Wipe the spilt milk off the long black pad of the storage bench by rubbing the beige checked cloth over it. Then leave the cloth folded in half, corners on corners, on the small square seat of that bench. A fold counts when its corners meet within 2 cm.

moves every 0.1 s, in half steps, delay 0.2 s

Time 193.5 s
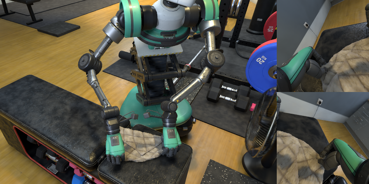C537 R481703391507600504516503401001t516528624i521544623m504544624r488547622l472549609e438636487 L530701398492600501484498599000t515472624i520456623m504458622r487453622l472451609e591625476

Lt506456478
Lt506456478
hold
R500500498 L504498498
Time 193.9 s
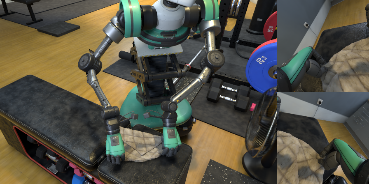C537 R481703391507600504516503401001t516528624i521544623m504544624r488547622l472549609e438636487 L530701398492600501484498599000t515471624i520456623m505457623r487453622l472451609e591625476

R500484500 L504482498
R502460500 L504460500t506456478
R502432504 L502432506
R502416506500498500500 L502416510500498498500
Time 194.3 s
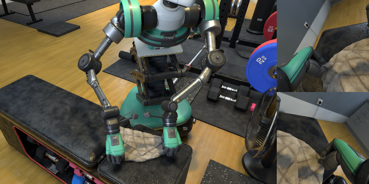C537 R481701391507600504516503401000t515529624i521544623m504544624r488547622l472549609e437635488 L531699398493600501484498599000t515470624i521455624m505457623r487453622l472451609e594625475

R502412506 L500410508e529468485
R504412504500498502500 L500410506502498500500e525464483
R506410500 L504410502e521466485
R508408496500498500500 L504408498e516466487
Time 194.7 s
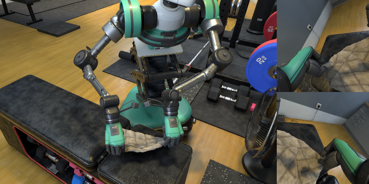C537 R482683391507600503517502401000t515529624i521544624m504544624r488547622l472549609e432629487 L531681400493600500483499598000t515470624i521455624m505457624r487453622l472451609e601619473

R508410488 L508410490e511464486
R509414482 L509414482e505462486
R513416473 L513416473e501462486
R515416467 L513416467e497460486
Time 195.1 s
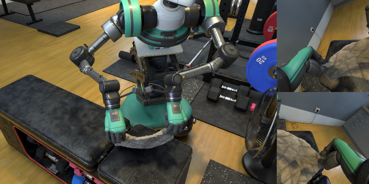C537 R484664390506600503518502402000t515529624i521544624m504544624r488547622l472549609e431624482 L532662398493600501482498598000t515470624i521455624m505457624r487454622l472451609e603611470

R517418463 L515418463e493460486
R514420461 L514420461e491458486
R517422463 L516422461
R515430467 L515430465
